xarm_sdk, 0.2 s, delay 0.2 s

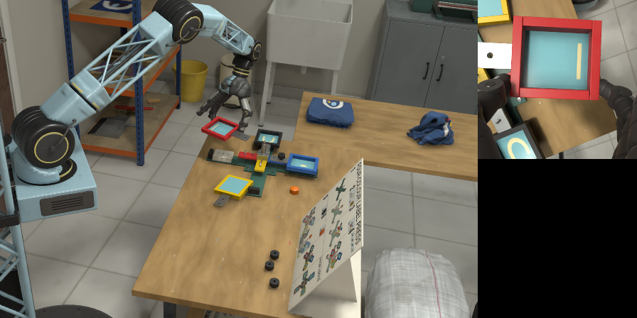R 728 291 147, -30 -18 -94, -50 86 0, 103, tips 0 -67 176, 30 108 170, 0 59 178, -30 94 177. Base. Camera -27 -1409 1117, 37 77 -52, 92 -39 7
arm.set_servo_cartesian([728.2, 290.5, 146.8, -179.8, -20.6, -149.8])
arm.set_gripper_position(573)
arm.move_thumb(0.0, -67.0, 175.8)
arm.move_index(30.3, 108.2, 170.2)
arm.move_middle(0.0, 59.0, 178.0)
arm.move_ring(-30.3, 94.2, 176.5)
base.move(0.0, 0.0, 0.0)

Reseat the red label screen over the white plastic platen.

arm.set_servo_cartesian([730.3, 296.1, 132.1, -179.6, -26.6, -127.1])
arm.set_gripper_position(489)
arm.move_thumb(0.0, -29.1, 172.9)
arm.move_index(30.3, 108.8, 170.1)
arm.move_middle(0.0, 4.1, 165.1)
arm.move_ring(-30.3, 94.9, 176.1)
